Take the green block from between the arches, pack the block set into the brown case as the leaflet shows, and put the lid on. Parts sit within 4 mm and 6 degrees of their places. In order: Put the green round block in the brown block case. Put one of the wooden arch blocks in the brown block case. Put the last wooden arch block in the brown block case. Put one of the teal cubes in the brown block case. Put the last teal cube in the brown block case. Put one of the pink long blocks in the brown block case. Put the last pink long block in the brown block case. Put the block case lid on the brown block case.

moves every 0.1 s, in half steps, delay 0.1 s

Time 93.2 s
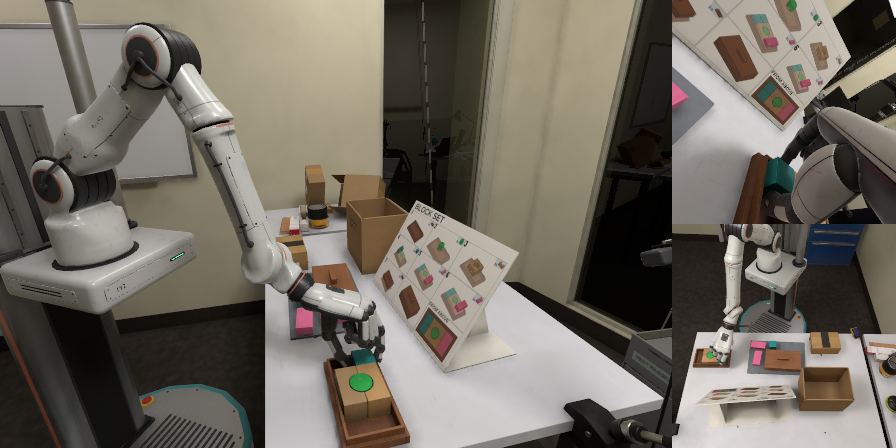C520 R512627393524593473597477506026t521534676i522599678m509564589r486560580l469559572e426477413

Rt500497500i500502500
Rt500497500i500503500
Rt500497500m500499502r500499501l500499501
Rt500497500m500499508r500500505l501497504
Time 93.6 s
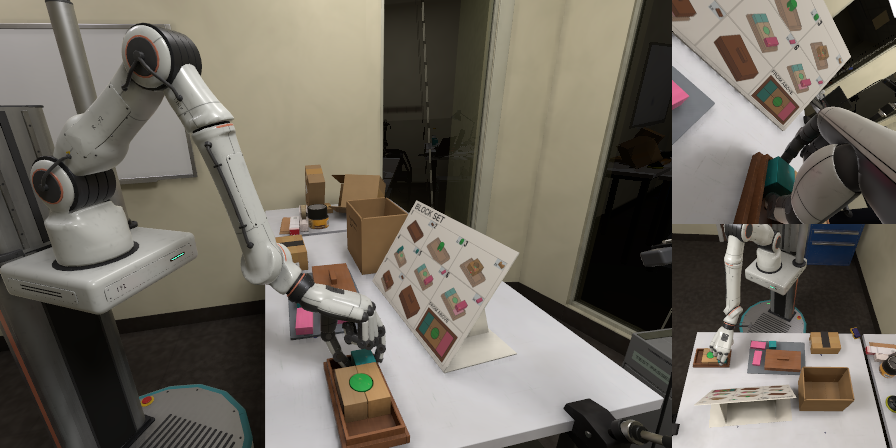C520 R512627393524593473597477506030t521532676i522602678m509564589r486560580l469559572e427477413

Rt500497500i499502500m500497511r500498505l501497508
R498482500m500498511r500498510l500499506
R498454500t500498501m500500508l500499503
R496436504500494500500t500494501i500506501m500501505r500499506l500500502
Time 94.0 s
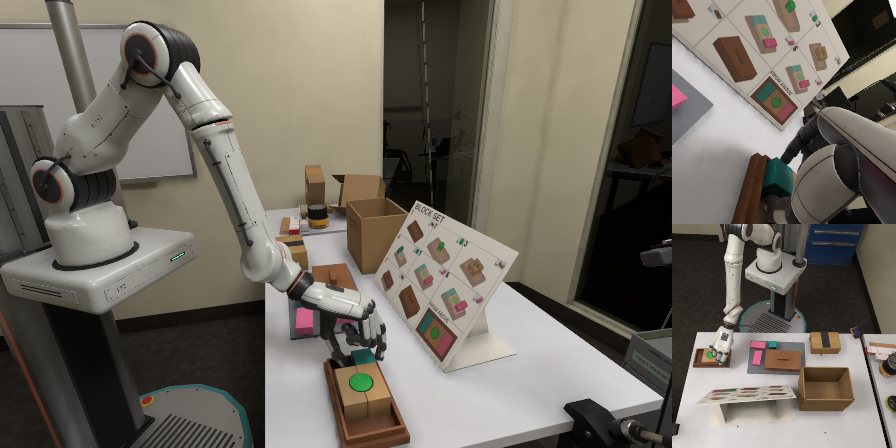C520 R512624393524593473597477506032t521529676i521604678m509561601r486558588l469556580e426477413

R490438512496484500500r500500503l501500502
R485450523492474498500m500500502r500500503l501500502
R477468535492468500500l501500502
R472480543494466500500l500500502
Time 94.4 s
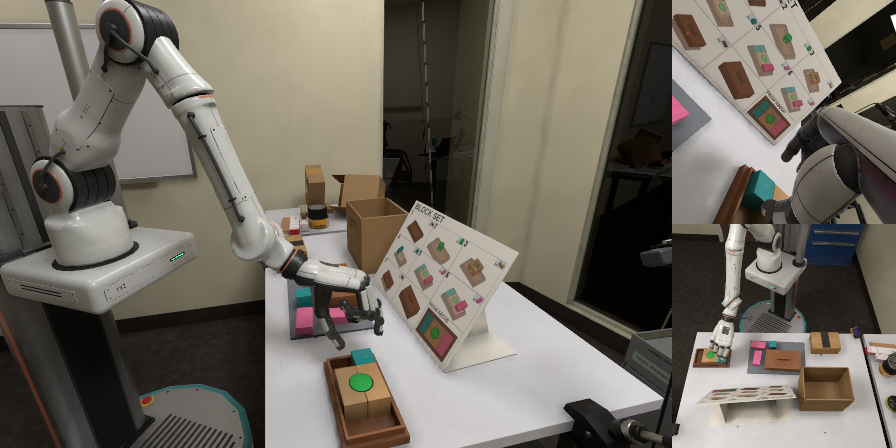C520 R510612397528592473595477521041t521523677i521610679m509562605r486557593l470556582e417467414

R470486549494464498500l500500502
R466490551494464498500
R466492553496464500500l501499501
R466494553496464502500
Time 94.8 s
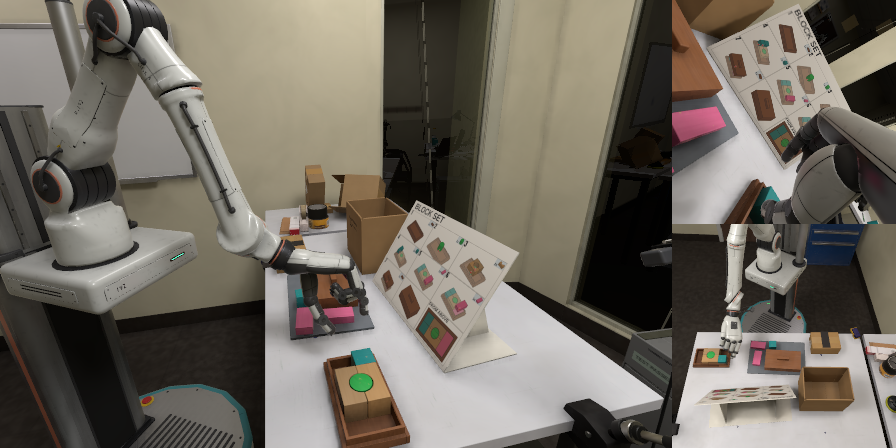C520 R503609408536590475586479547041t521523677i521610679m509562605r486557594l470556584e413463415

R466492553496462500500
R464494553496462500500
R464494553496464500500
R466494553496464502500
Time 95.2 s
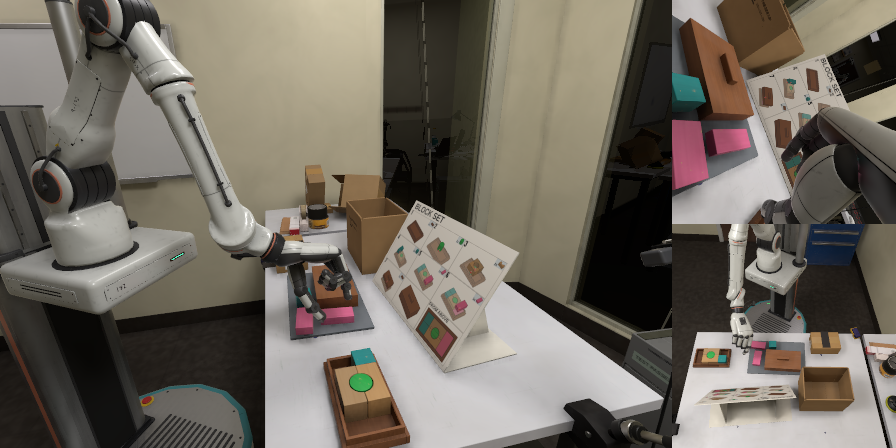C520 R496608420542589481569482570041t521523677i521610679m509562605r486557594l470555584e410461416

R466494553496462502500
R466494555496462500500
R466494555496464500500
R464496553494464502500
